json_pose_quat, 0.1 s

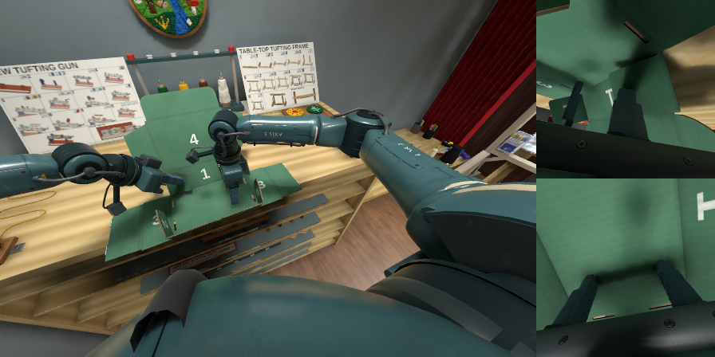R 475 -67 16, 0 9 -100, 100 1 0, 74. L 533 67 60, 35 -55 -76, 84 54 0, 0. Base. Camera 102 -32 427, 65 -28 -71, -39 -92 0
{"right": {"position": [0.475, -0.067, 0.016], "rotation": [0.032, -0.702, -0.710, -0.031], "gripper": 0.074}, "left": {"position": [0.533, 0.067, 0.060], "rotation": [0.301, 0.452, 0.823, -0.166], "gripper": 0.000}, "base": [0.000, 0.000, 0.000]}

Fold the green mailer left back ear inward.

{"right": {"position": [0.475, -0.068, 0.007], "rotation": [0.037, -0.703, -0.710, -0.029], "gripper": 0.075}, "left": {"position": [0.534, 0.067, 0.056], "rotation": [0.300, 0.452, 0.823, -0.166]}}
